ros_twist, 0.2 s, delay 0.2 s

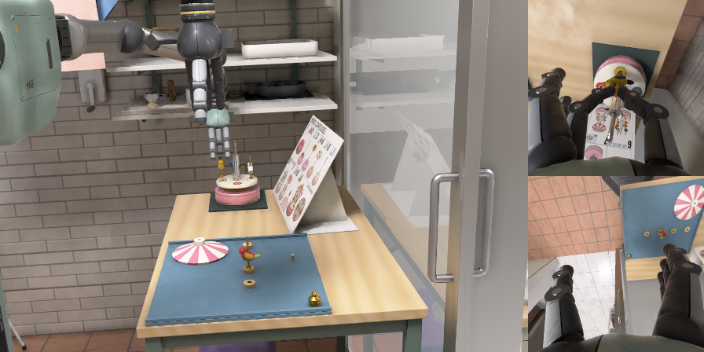R 474 -152 443, 0 0 -100, 0 100 0, 126, tips 0 -75 145, 23 74 147, 0 74 147, -23 74 147. L 435 666 171, 1 -12 -99, -7 99 -12, 1, tips 0 11 144, 23 -78 145, 0 -8 146, -23 -78 145. Base. Camera 570 -1144 591, 0 96 -27, 100 -2 -4

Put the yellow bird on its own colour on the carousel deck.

right_twist: {linear: {x: 0.000, y: 0.000, z: 0.000}, angular: {x: 0.00, y: 0.00, z: 0.00}}
right_gripper: {position: 0.126}
right_thumb: {thumb_x: 0.000, thumb_y: 0.000, thumb_z: 0.000}
right_index: {index_x: 0.000, index_y: 0.000, index_z: 0.000}
right_middle: {middle_x: 0.000, middle_y: 0.000, middle_z: 0.000}
right_ring: {ring_x: 0.000, ring_y: 0.000, ring_z: 0.000}
left_twist: {linear: {x: 0.001, y: -0.008, z: 0.002}, angular: {x: 0.00, y: 0.00, z: 0.00}}
left_gripper: {position: 0.000}
left_thumb: {thumb_x: 0.000, thumb_y: 0.000, thumb_z: 0.000}
left_index: {index_x: 0.000, index_y: 0.000, index_z: 0.000}
left_middle: {middle_x: 0.000, middle_y: 0.000, middle_z: 0.000}
left_ring: {ring_x: 0.000, ring_y: 0.000, ring_z: 0.000}
cmd_vel: {linear: {x: 0.000, y: 0.000}, angular: {z: 0.00}}
